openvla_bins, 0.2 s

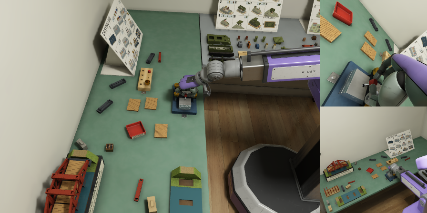R 125 -53 1246, 4 51 86, -97 -18 16, 0, tips 18 35 104, 19 60 104, 7 33 76, -8 29 69, -17 31 61. Base. Camera 975, 2 -66 -75

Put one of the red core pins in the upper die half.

128 129 130 128 128 128 1 128 128 128 128 129 129 128 128 129 128 128 128 128 128 129 128 128 128
